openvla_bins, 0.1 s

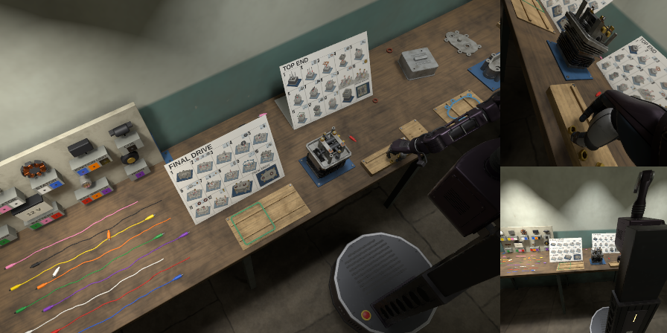R 586 -34 1520, 5 48 88, -86 -42 28, 11, tips 13 23 105, 13 56 105, 5 37 62, -8 33 55, -18 33 50. Base. Camera 1407, -5 -48 -88

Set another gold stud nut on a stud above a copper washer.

128 130 132 128 128 128 34 128 128 128 128 128 128 128 128 128 128 128 128 128 128 128 128 128 128
